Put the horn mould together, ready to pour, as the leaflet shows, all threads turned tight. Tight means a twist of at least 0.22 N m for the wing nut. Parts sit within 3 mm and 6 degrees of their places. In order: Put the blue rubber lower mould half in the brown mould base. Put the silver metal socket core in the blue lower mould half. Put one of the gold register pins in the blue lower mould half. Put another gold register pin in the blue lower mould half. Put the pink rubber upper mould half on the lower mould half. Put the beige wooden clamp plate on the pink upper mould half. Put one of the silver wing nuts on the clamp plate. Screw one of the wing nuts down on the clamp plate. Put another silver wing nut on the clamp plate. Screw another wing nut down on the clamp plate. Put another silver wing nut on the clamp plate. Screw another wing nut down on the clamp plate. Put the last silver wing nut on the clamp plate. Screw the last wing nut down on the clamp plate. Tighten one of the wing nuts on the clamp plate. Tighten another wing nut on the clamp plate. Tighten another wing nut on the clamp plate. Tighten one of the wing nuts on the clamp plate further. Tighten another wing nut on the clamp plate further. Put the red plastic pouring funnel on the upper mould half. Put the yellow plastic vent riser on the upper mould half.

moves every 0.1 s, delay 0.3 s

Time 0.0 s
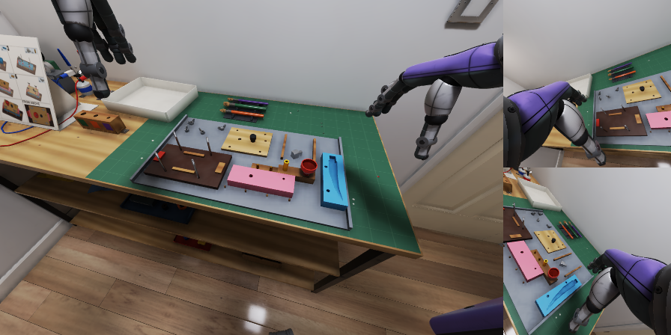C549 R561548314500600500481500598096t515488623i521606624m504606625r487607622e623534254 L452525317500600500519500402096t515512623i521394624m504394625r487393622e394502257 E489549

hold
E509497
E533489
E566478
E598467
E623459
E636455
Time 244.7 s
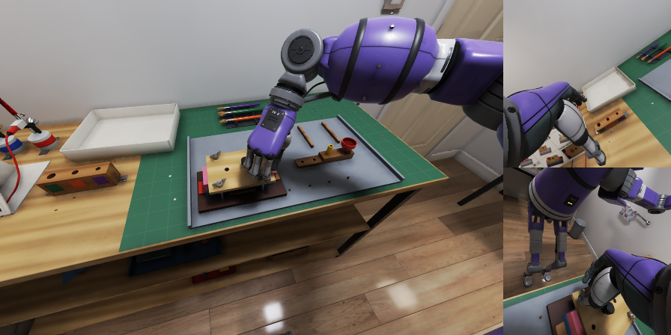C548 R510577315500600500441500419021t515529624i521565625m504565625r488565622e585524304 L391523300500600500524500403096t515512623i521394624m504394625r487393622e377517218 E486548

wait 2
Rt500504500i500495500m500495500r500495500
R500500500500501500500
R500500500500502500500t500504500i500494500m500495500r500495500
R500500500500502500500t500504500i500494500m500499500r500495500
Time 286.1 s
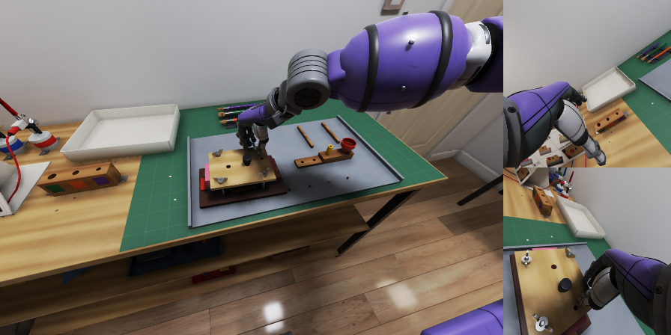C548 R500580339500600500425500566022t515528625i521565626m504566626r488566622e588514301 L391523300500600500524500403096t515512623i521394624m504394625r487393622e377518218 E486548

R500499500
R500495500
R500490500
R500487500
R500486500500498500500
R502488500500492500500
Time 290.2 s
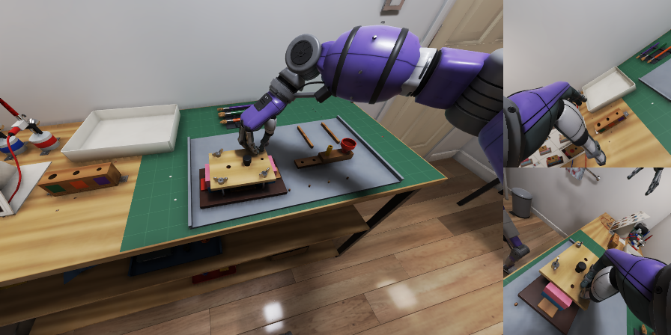C548 R504580339501600500404501472005t514537625i521554625m504560625r487559623e584527305 L391524300500600500524500403096t515512623i521394624m504394625r487393622e377518218 E486548

Rt511536482i500502501r502484493
Rt512535483i500497498r502485494
Rt509527489i500498499m500495498r501490496
Rt503509497i500499499m500498499r500496499
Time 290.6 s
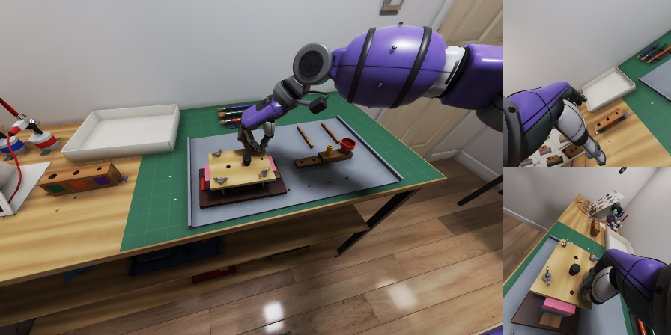C548 R503580338500600500400500500000t510536625i520537619m504559625r487563624e589525302 L391524300500600500524500403096t515512623i521394624m504394625r487393622e377518218 E486548

Rt500499500i500501500m500501500r499500500
Rt500499500r500501500
Rt501499500i500503501m500503501r500502500
Rt502498500i500504501m500503500r500503500
Rt503495500i500513503m500507500r500504499
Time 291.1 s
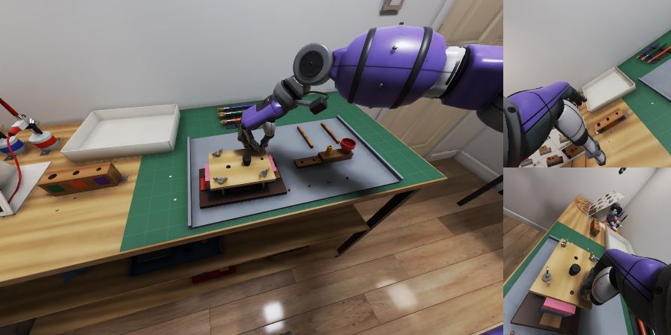C548 R503580338500600500400500501000t509535624i520537619m504559625r487564624e589525302 L391524300500600500524500403096t515512623i521394624m504394625r487393622e377518218 E486548

Rt505494500i501525506m500507500
Rt505496500i501529507m500504500r501500498
Rt504499500i502534508m500500501r501498499
Ri501512503m500497500r500497499
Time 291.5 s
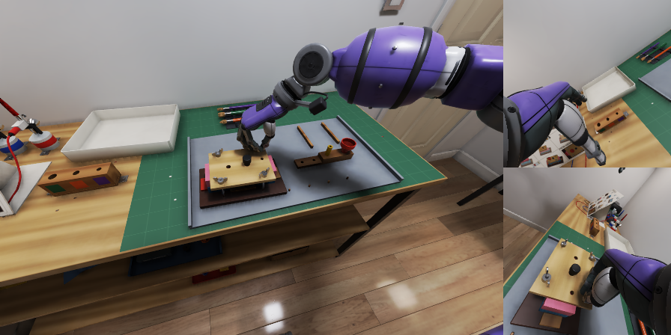C548 R503580338500600499400500502003t508532624i520538617m504563625r487567624e589524302 L391524300500600500524500403096t515512623i521394624m504394625r487393622e377518218 E486548

R500500500500500500500i500500501
R500499499t501500500i500493500
R500495500
R500491500
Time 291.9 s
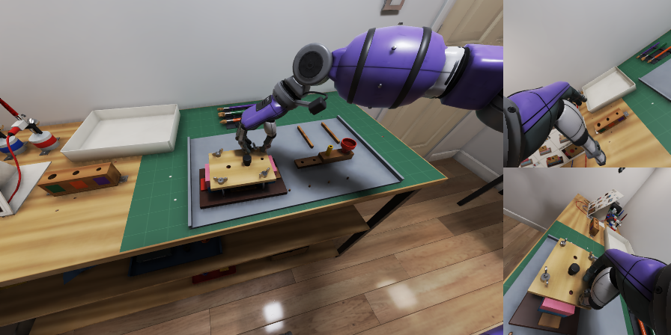C548 R503580339500600500400500501025t514529624i521571625m504566626r488567622e589524302 L391524300500600500524500403096t515512623i521394624m504394625r487393622e377518218 E486548

R500488500
R500486500500499500500
R501482499500494500500
R501481497500487500500e495492503
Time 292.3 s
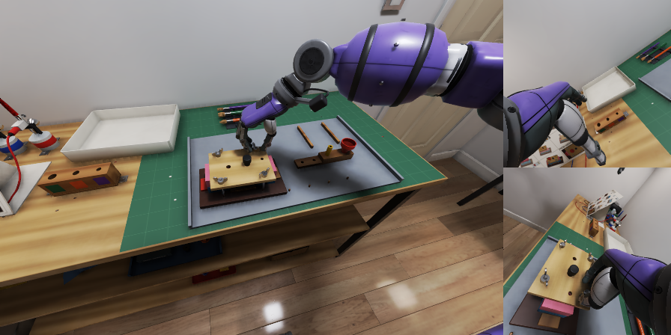C548 R503578338500600500400500502021t515529624i521565625m504565625r487566622e589524302 L391524300500600500524500403096t515512623i521394624m504394625r487393622e377518218 E486548

R503488493500474499500
R504496489500461499500
R505500489499456500500
R505501489499455500500e474504512
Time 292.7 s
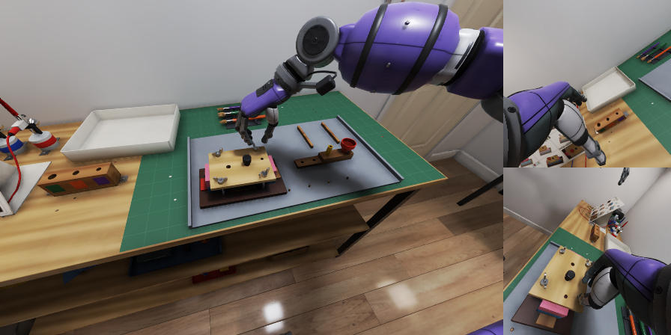C548 R503572338500600500400500495021t515529624i521565625m504565625r487566622e588521302 L391524300500600500524500403096t515512623i521394624m504394625r487393622e377518218 E486548

R505501488500454500500e471500512
R505500487500454500500e469500512
R505501487500454499500e470501510
R505501488500454499500e470499509
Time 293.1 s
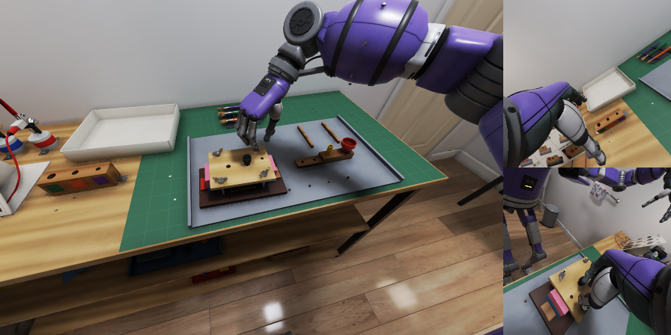C548 R505569333500600500424500436021t515529624i521565625m504565625r487566622e579523307 L391523300500600500524500403096t515512623i521394624m504394625r487393622e377518218 E486548

R504501488500454499500e474496506
R504500488500454499500e477484503
R505500488500454500500e479471500 Le500500501
R505501489500457500500e484469497
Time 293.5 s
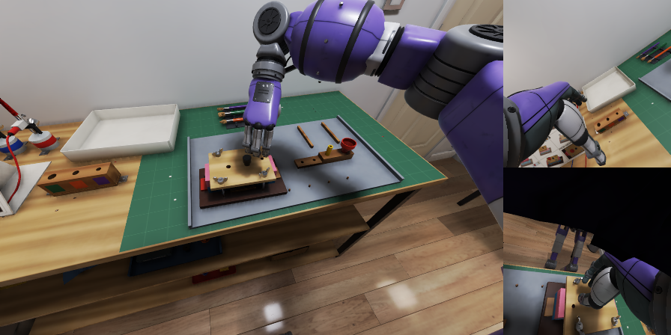C548 R507570328500600500474500403021t515529624i521565625m504565625r487566622e567524311 L391524300500600500524500403096t515512623i521394624m504394625r487393622e377518218 E486548

R504509491500468499500e488482498
R503515495500481499500e494497500
R501512498500491500500
hold
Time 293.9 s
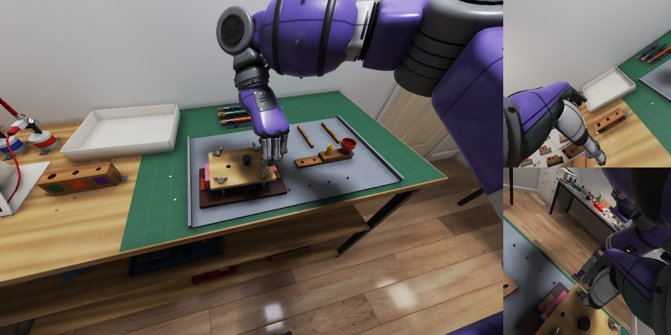C548 R509569323499600500542500409021t515529624i521565625m504565625r487566622e558514311 L391523300500600500524500403096t515512623i521394624m504394625r487393622e377518218 E486548

hold
R500499500500500500500
R500501500
R500506501
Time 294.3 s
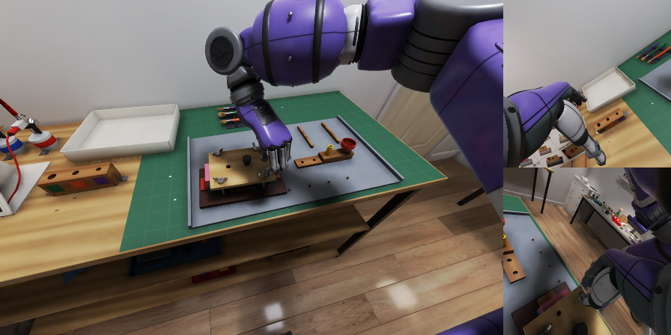C548 R510574321500600500564500423021t515529624i521565625m504565625r487566622e556513311 L391523300500600500524500403096t515512623i521394624m504394625r487393622e377518218 E486548

R499512501
R499514500500499500500
R500512500
R500507500
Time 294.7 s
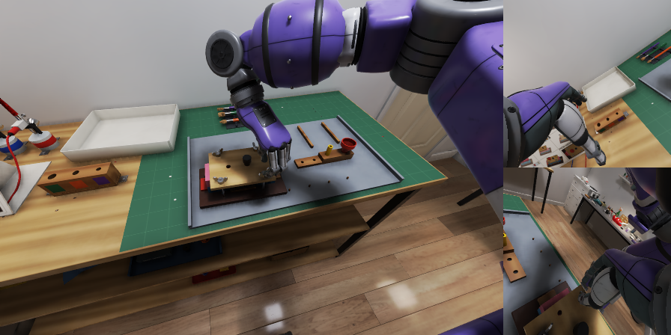C548 R510575321500600500564500423021t515529624i521565625m504565625r487566622e556514312 L391523300500600500524500403096t515512623i521394624m504394625r487393622e377518218 E486548

hold
hold
hold
hold
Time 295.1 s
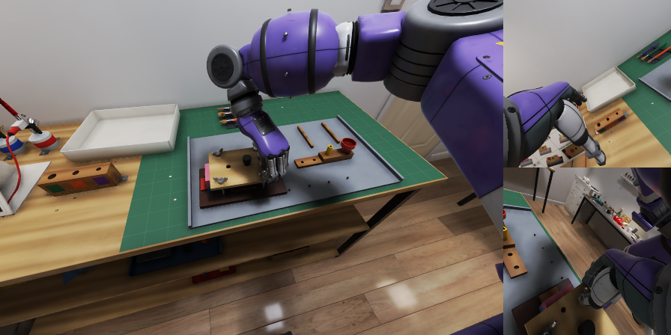C548 R510580321500600500564500423021t515529624i521565625m504565625r487566622e556517312 L391523300500600500524500403096t515512623i521394624m504394625r487393622e377518218 E486548

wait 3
R500500500500501500500t500504500i500496500m500495500r500494500
R500500500500502500500
R500500500500502500500t500504500i500495500m500495500r500494500
R500500499500502500500t500504500i500495500m500495500r500494500
R500500499500502500500t500504500i500495500m500495500r500494500
R500500500500503500500t500504500i500495500m500499500r500494500
R500500500500504500500t500505500i500495500m500501500r501495500
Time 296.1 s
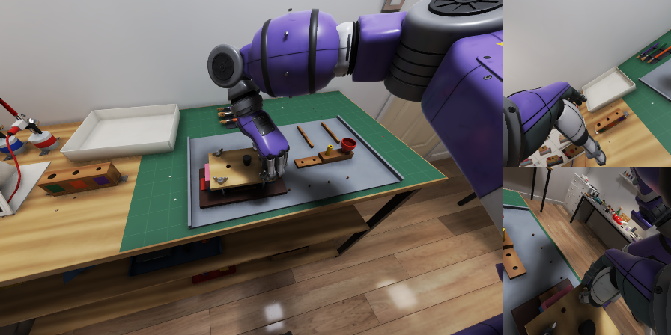C548 R510580321500600500563500422013t515532624i521561625m504560625r487560622e556517312 L391523300500600500524500403096t515512623i521394624m504394625r487393622e377518218 E486548

R500500500500506500500t500505500i500495500
R501500499500517500500t500501500i500499500m500498500e508500500
R501501497500528500500t501512495i499494497m500494498r500496498
R501501497500532500500t503524489i499488494m500491496r500494497e520501497
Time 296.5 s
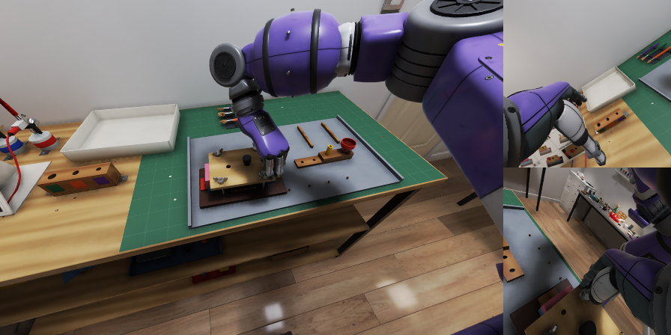C548 R510580321500600500559500419005t515537625i521555626m504559626r487554622e556517312 L391523300500600500524500403096t515512623i521394624m504394625r487393622e377518218 E486548

R501500497500531500500t504532484i498484492m501490495r501493497
R500500498500520500500t504530484
Rt505532484i497491496m501490496r502491496
Rt506531484
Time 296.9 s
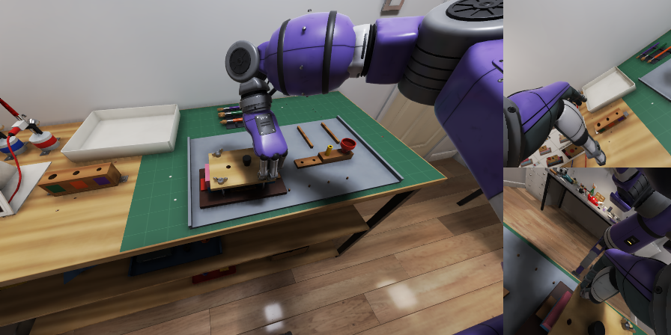C548 R510580320500600500528500404000t515539624i521551625m504557625r487553622e562518312 L391524300500600500524500403096t515512623i521394624m504394625r487393622e377519218 E486548

Ri498496498m500489495
R499500499500503500500i499493496m500488495r501493497
R498500498500516500500e511498497
R498500497501529500500t509529485
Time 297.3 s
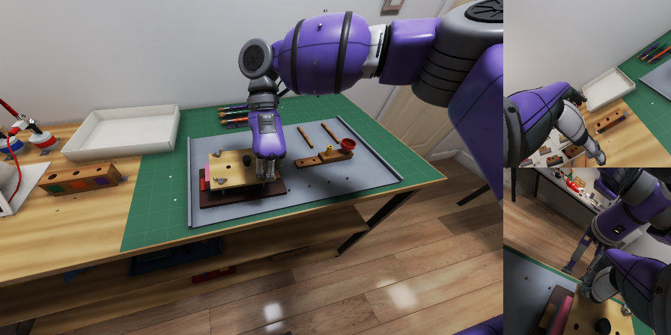C548 R511580320500600499510499401000t513541623i521543621m504557625r487553622e566518311 L391524300500600500524500403096t515512623i521394624m504394625r487393622e377518218 E486548

R497500496501536500500t508529485i499492496r501495498e528498490 Le500501499
R496501496500536501500e528497489
R497500499500522501500m501489495e519499492
R498500501m501489495
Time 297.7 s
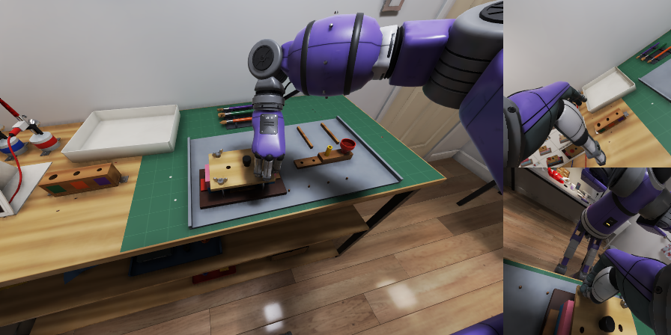C548 R511581319501600499488499401000t511541623i520542621m504557625r487553622e571518309 L391524300500600500524500403096t515512623i521394624m504394625r487393622e377519218 E486548

R498500501501501500500
hold
Rt508529485
R498500501501503500500
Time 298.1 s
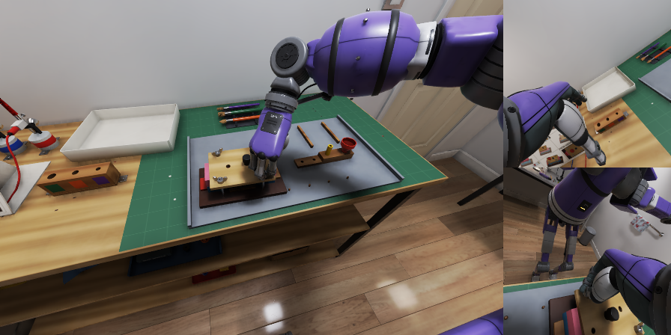C548 R510579317500600499456499410000t511542623i520542621m504557625r488551622e579517306 L391523300500600500524500403096t515512623i521394624m504394625r487393622e377518218 E486548

R497500500501519500500
R496501498501536500500e528497485
R495501498501545500500e531494481
R494500499500543500500e527491481
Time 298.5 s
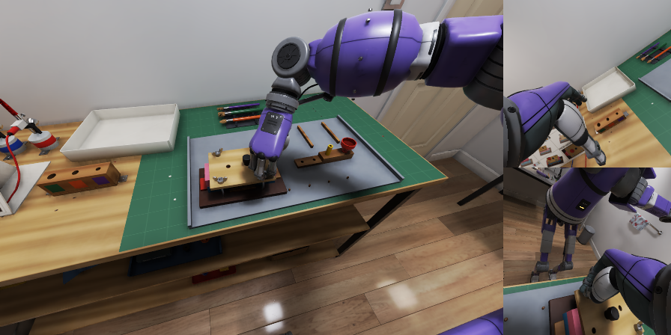C548 R510579317500600499454499411000t511542623i520542621m504557625r488551622e580517306 L391523300500600500524500403096t515512623i521394624m504394625r487393622e377518218 E486548

R496500501500528500500
R498500502
hold
R498501503501501500500
